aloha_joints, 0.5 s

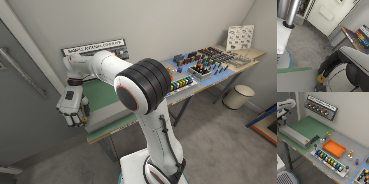R joints -30 16 93 -5 113 -163, 393 319 108, -1 1 -100, -88 48 1, 33, tips 21 39 176, 33 94 178, 9 94 178, -14 57 94, -30 55 85. Torso joints 394. Base. Camera 18 132 611, 67 -23 -71, -32 -95 0
[-0.529, 0.273, 1.624, -0.091, 1.970, -2.847, 0.24, 0.021, 0.039, 0.176, 0.033, 0.094, 0.178, 0.009, 0.094, 0.178, -0.014, 0.057, 0.094, -0.030, 0.055, 0.085, 0.394, 0.000, 0.000, 0.000]

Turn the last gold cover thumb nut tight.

[-0.530, 0.277, 1.621, -0.094, 1.974, -2.841, 0.17, 0.021, 0.044, 0.176, 0.033, 0.087, 0.178, 0.009, 0.088, 0.178, -0.014, 0.057, 0.093, -0.030, 0.055, 0.085, 0.394, 0.000, 0.000, 0.000]
